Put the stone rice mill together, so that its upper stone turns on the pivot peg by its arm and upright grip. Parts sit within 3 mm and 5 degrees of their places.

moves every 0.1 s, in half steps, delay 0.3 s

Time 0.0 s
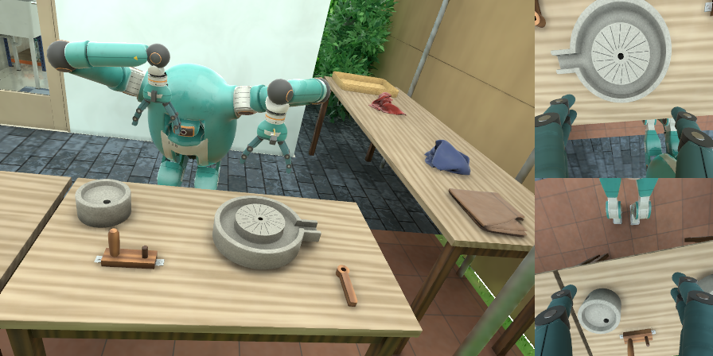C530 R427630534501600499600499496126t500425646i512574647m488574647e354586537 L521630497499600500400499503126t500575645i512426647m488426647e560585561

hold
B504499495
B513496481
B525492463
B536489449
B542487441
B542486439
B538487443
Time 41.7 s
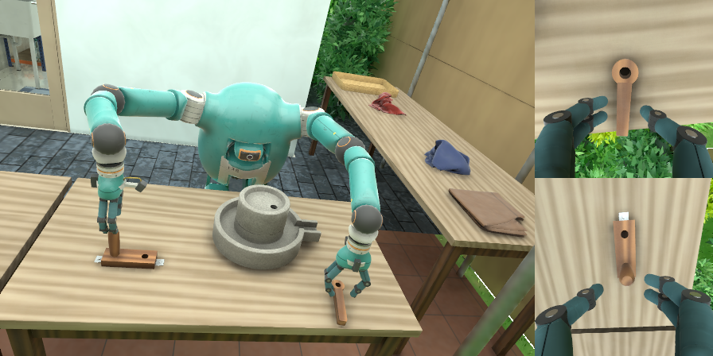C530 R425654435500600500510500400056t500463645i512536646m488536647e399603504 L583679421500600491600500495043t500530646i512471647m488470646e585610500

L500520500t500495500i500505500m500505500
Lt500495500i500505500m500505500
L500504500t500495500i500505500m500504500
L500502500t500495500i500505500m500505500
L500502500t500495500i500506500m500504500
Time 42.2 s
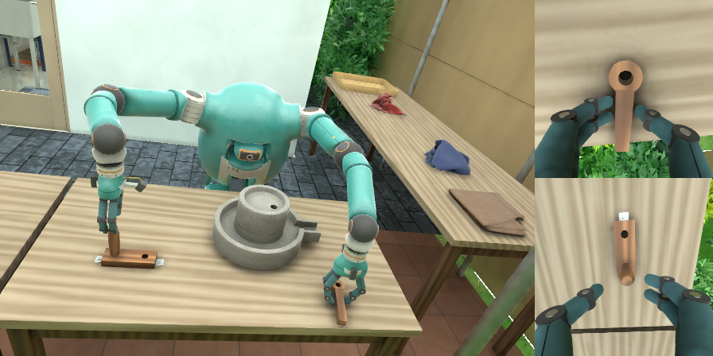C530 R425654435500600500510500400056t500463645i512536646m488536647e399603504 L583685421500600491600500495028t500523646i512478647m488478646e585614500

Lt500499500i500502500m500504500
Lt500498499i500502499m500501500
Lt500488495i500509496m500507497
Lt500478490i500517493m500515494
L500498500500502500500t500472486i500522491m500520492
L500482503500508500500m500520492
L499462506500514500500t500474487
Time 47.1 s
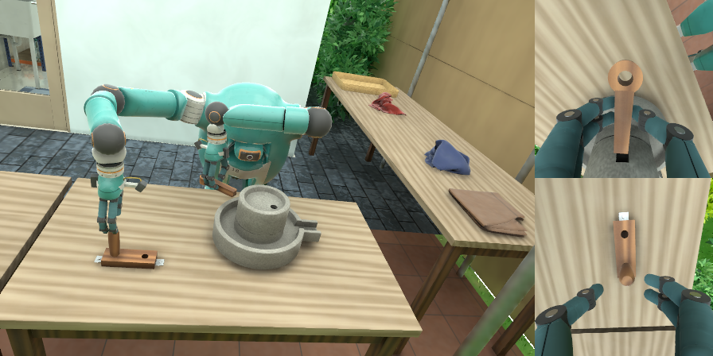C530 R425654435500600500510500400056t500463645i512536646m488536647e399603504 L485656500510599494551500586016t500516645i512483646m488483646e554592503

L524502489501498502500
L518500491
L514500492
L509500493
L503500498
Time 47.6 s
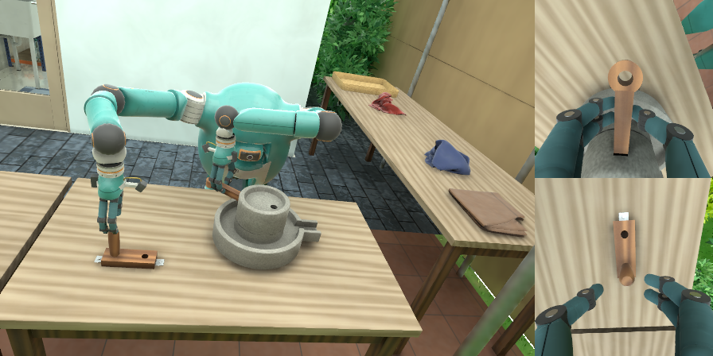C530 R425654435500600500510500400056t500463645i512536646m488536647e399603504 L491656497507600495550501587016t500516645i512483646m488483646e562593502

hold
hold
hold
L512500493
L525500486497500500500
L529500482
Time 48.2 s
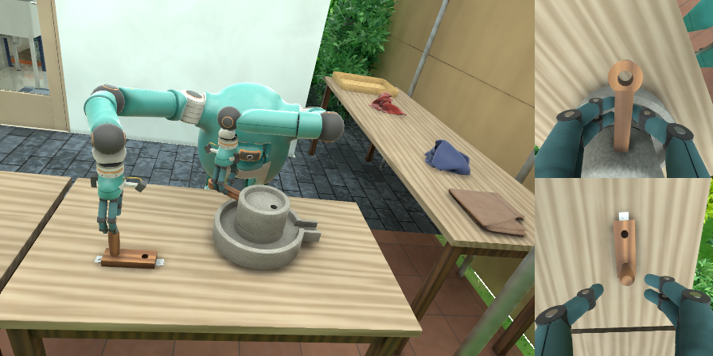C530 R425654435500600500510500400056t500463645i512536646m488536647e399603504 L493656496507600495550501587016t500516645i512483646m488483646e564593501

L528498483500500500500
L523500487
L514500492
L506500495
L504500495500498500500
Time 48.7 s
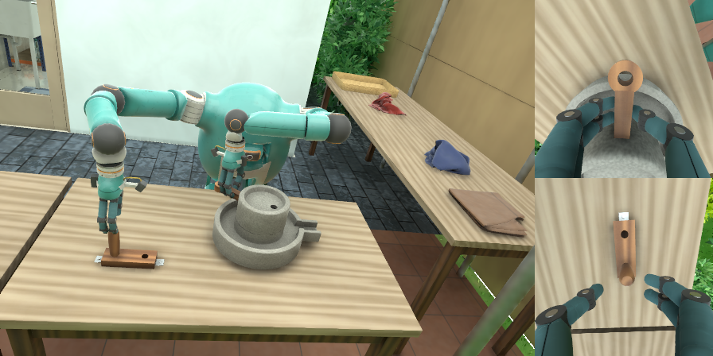C530 R425654435500600500510500400056t500463645i512536646m488536647e399603504 L499656492507600494550501587016t500516645i512483646m488483646e569594502

L498500491500490500500
L491500482500478500500
L485500461499460498500
L480500439497442500500e464496500
L485500425497432500500i500516493m500518492e467498500
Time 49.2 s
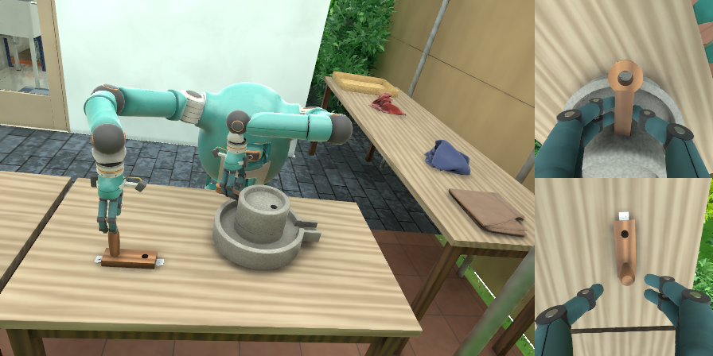C530 R425654435500600500510500400056t500463645i512536646m488536647e399603504 L499656491507600495545501589016t500517645i512484646m488484646e571594501

L493500422496432501500e472502499
L503500439496448501500
L510500457496466501500
L512500473497482500500
L509500483
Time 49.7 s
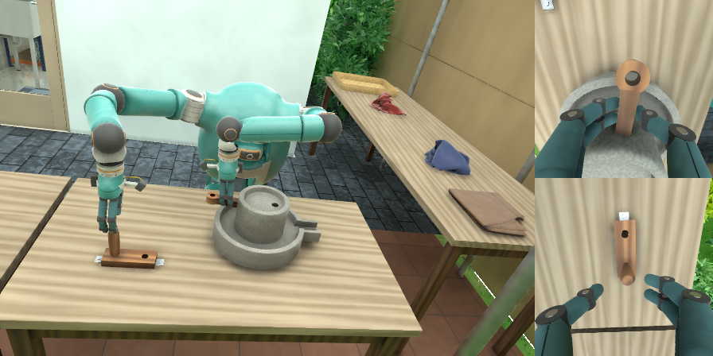C530 R425654435500600500510500400056t500463645i512536646m488536647e399602504 L496656478509600500495500600016t500520645i512488646m488486646e562595501

hold
hold
R500510497t500503500i500498500m500498500 Lt500476489i500513494m500515493
R502520496t500505500i500495500m500495500 L509498495t500490497i500506498m500506498
R502524496t500505500 Lt500501500i500501500m500499500
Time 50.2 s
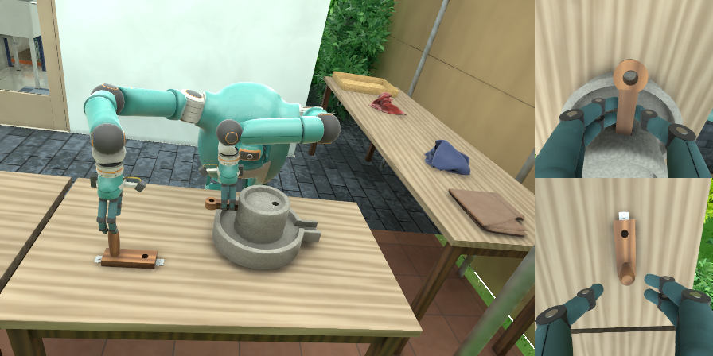C530 R425654435500600500510500400056t500463645i512536646m488536647e399602504 L496656474508600501484500599016t500519645i512487646m488486646e561595501

R500524497t500505500i500495500m500495500 L508496497t500502500i500499500m500499500
R502524499t500505500i500496500m500495500 Lt500503500i500497500m500497500
R502522499t500505500i500496500m500495500 L502494499t500503500i500496500m500496500
R499520498t500505500i500496500m500495500 L497478500t500510499i500487500m500489500
R500520500t500505500i500496500m500495500 L494458499t500511499i500486500m500487500
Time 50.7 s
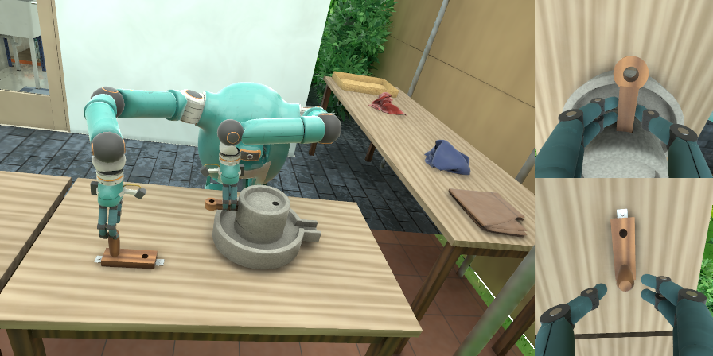C530 R425660434500600500510500400045t500469646i512531646m488531647e399604503 L497656474509600500484501599021t500522646i512485646m488484646e562595501

R500520500t500505500i500496500m500495500 L494434502t500507500m500490501
R500516500t500505500i500496500m500495500 L501416504t500502500
R500510500t500505500i500496500m500495500 L527418512m500497500
R500506500t500505500i500496500m500495500 L554430521
R500504500t500505500i500496500m500495500 L579458530500500503500m500499500e586470519
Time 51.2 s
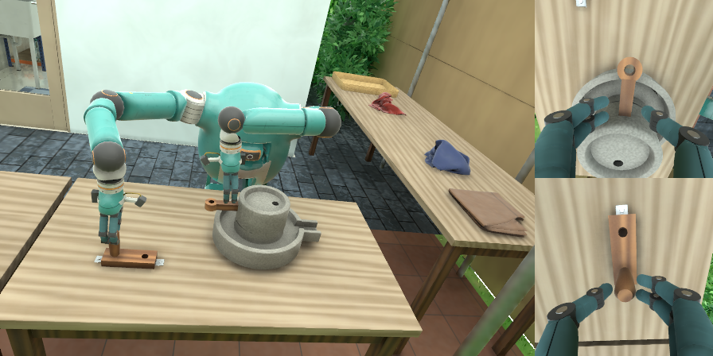C530 R425666434500600500510500400030t500477646i512525646m488523647e399607503 L497644474509600500484501599045t500533645i512471646m488471646e561591502

Rt500500499i500496500m500499500 L594482533
Rt500501500i500501501 L601494535502500503500
R500496500t500511496i500494498m500492497 L599498537501500504500
R500484500t500522491i500486495m500484494 L599502537501500504500
R503466500t500528486i500479491m500478491 L599500537e600504547
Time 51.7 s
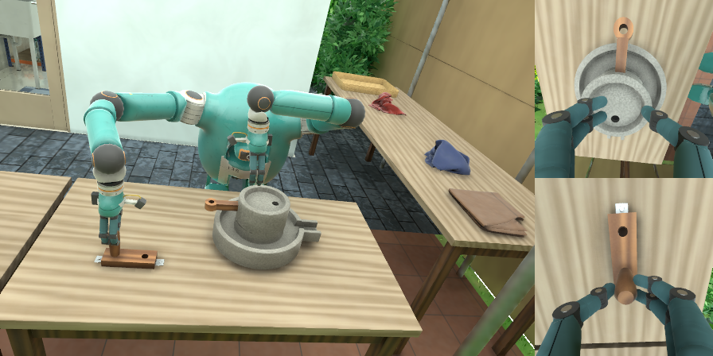C530 R425667434500600500510500400023t500480646i512520646m488519647e398608503 L516631481507600499484502599047t500533645i512470646m488469647e578582508

R503446500t500525487 L601498535502500503500e593504554
R505430504t500525487i500479492m500478491 L601498535e595510563
R515426513 L599500537502498503500e587516566
R530428522 L599498537e581518571
R547438534 L598500535501500502500e573518577
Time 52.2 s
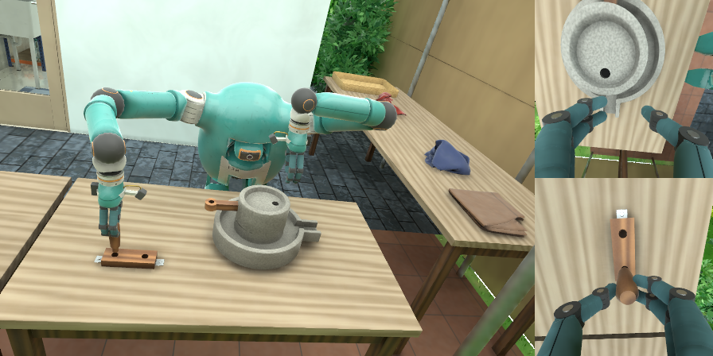C530 R425658434500600500510500400018t500484645i512520646m488518646e399605503 L543631491503600499484501599047t500533645i512470646m488469647e607584519

R563448545 L591500533
R571460551 L574498526501500502500
R575466553500500500500e506474505 L553498519
R576470555 L531500511
R577470557 L516500505
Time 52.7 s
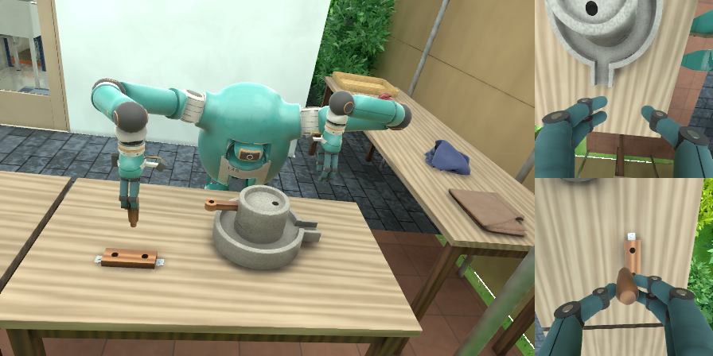C530 R437641443500600500510500400018t500484645i512520646m488518646e400598505 L570631500500600500484500599047t500533645i512470646m488469647e629589540

R575472553
R573474552 L503500500
R569484550
R561490546 L500500500
R555498541e524484492
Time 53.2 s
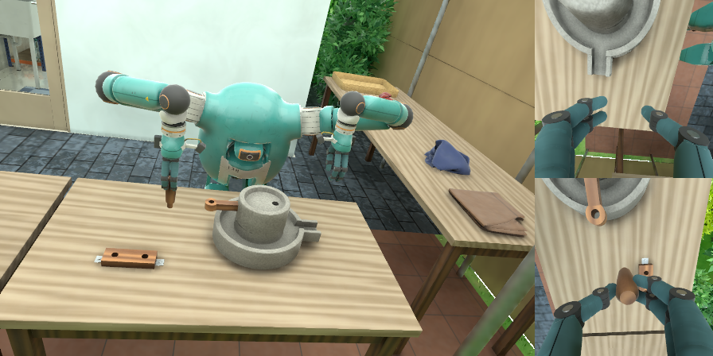C530 R458632458500600500510500400018t500484645i512520646m488518646e403592505 L576631502500600500484500599047t500533645i512470646m488469647e633591547

R549502533500500500500
R541504529
R530504522
R517502512
hold
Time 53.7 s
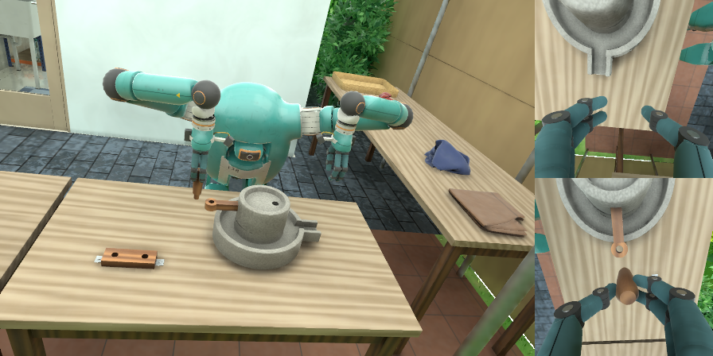C530 R474631469500600500510500400018t500484645i512520646m488518646e409588502 L576631502500600500484500599047t500533645i512470646m488469647e633591547

hold
hold
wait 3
R514502502498500497500
R528506503496500495500
R528510503496500495500t500524488i500478491
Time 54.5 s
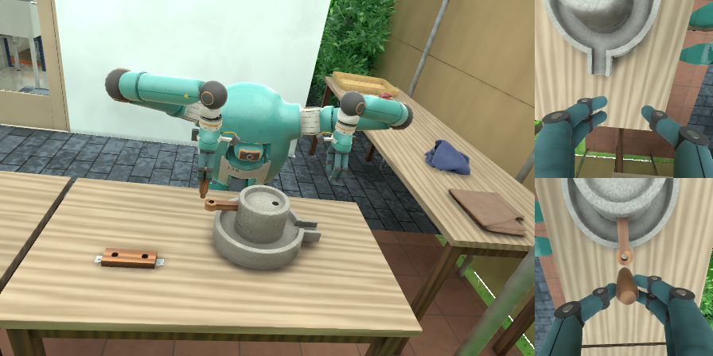C530 R477632472500600500510500400018t500484645i512520646m488518646e411588501 L576631502500600500484500599047t500533645i512470646m488469647e633591547

R522512503
R511514501499500498500
R503516500
R500518503
R499520506
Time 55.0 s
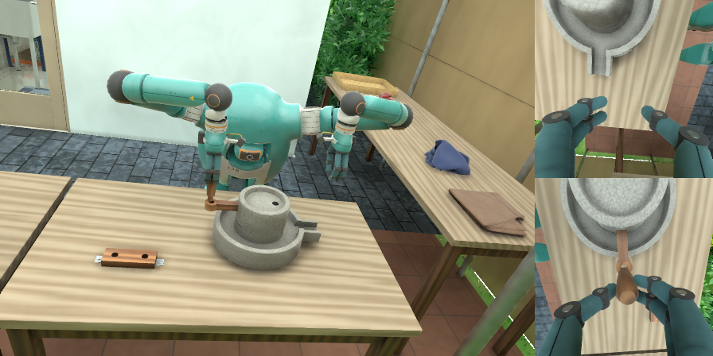C530 R483633472503600497509497400018t500484645i512520646m488518646e413589500 L576631502500600500484500599047t500533645i512470646m488469647e633591547

R500522503
R500520503
R500512503
R500504500
hold
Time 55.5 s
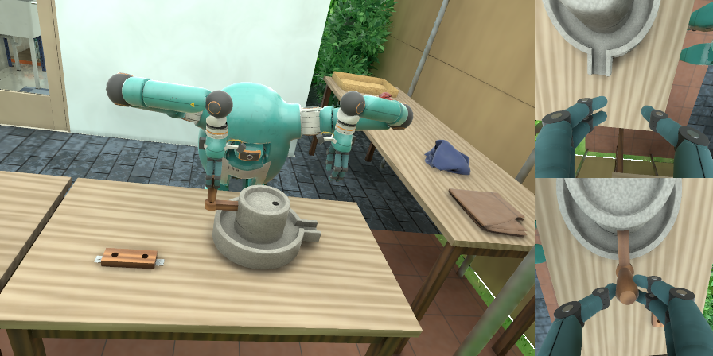C530 R483639473503600497509497401018t500484645i512520646m488518646e413591499 L576631502500600500484500599047t500533645i512470646m488469647e633591547

hold
R500502500t500518492i500483494m500483494
R500500500t500506498i500494499m500494499
Rt500499500i500501500m500501500
R500498500t500498500i500502500m500502500
R500498500t500497500i500503500m500503500
R500496500t500497500i500504500m500504500
R500482500t500487500i500512500m500512500
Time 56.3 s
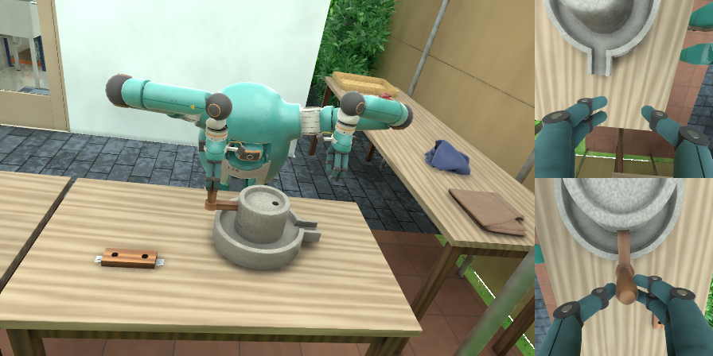C530 R483640473503600497509497401021t500482645i512521646m488519647e412591499 L576631502500600500484500599047t500533645i512470646m488469647e633591547

R500468500t500484500i500514500m500514500
R500452500i500510500e506476508
R498442501t500493500
R488442514t500497500
R477450528
